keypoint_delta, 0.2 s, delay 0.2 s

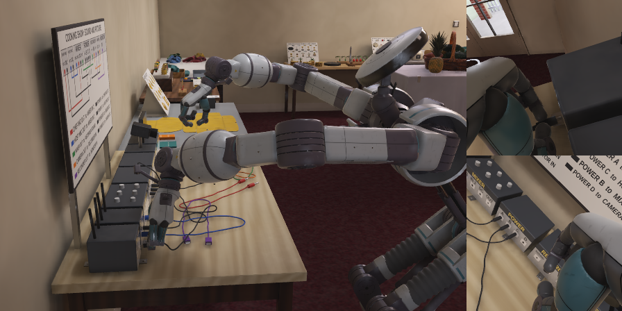R -155 474 1885, 0 100 0, -89 0 -45, 5, tips 24 40 133, 27 77 135, 9 54 92. L -235 668 1248, -25 97 -5, -20 0 98, 0, tips 25 -43 133, 27 -68 136, 9 -56 78. Base. Camera 702, 0 30 95, 100 0 0

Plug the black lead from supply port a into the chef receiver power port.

R500500500504499501496499497t500500500i500500500m500501499 L499504498499500503501500495t502490495i502510495m500500499 B500500500
